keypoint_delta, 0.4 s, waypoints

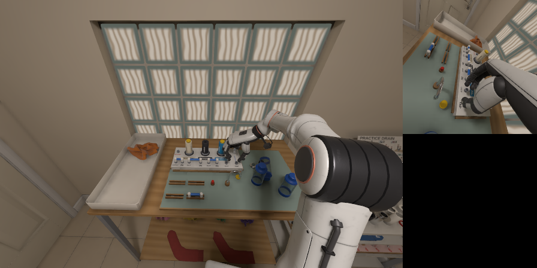R 183 564 559, -1 100 2, -93 -1 37, 35, tips 22 38 177, 34 94 178, 9 94 178, -14 57 94, -30 56 85. Base. Camera 697, 0 58 81, 100 0 0

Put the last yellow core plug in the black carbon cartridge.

R527561455505500495497500498t500500501i500500500m500500500r500500500l500500500 B500500500
